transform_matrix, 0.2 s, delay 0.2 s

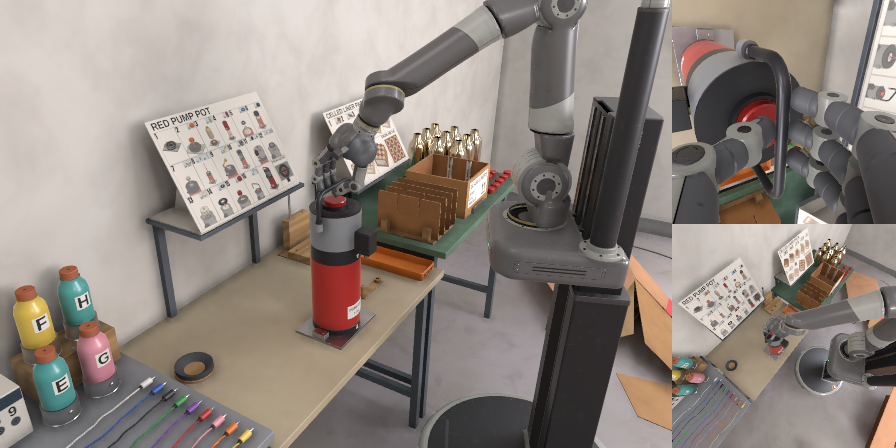R 555 41 432, 47 -18 -87, 81 -32 50, 9, tips 0 -19 176, 30 13 178, 0 13 178, -30 13 178. Base. Camera 287 1308 930, 18 -89 -42, -98 -20 -1
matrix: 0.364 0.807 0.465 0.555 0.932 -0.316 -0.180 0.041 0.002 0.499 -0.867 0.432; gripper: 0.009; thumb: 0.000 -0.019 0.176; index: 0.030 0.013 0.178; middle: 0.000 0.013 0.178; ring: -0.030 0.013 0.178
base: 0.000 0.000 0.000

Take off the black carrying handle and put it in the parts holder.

matrix: 0.363 0.807 0.465 0.554 0.932 -0.316 -0.180 0.041 0.002 0.499 -0.867 0.433; gripper: 0.000; thumb: 0.000 0.012 0.161; index: 0.030 -0.001 0.171; middle: 0.000 -0.002 0.172; ring: -0.030 -0.002 0.172
